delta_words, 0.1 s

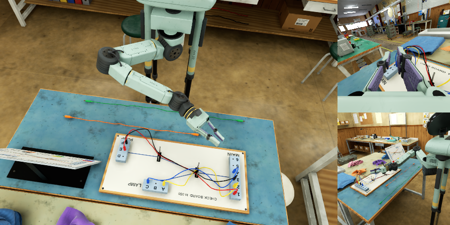R 254 879 489, 68 8 -73, -73 20 -66, 17. Base. Camera 1860, 4 82 58, 100 -5 0

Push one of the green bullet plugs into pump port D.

R left 58 up 16 away 32 tipaway 4 ccw 8 tipleft 3 B500500500
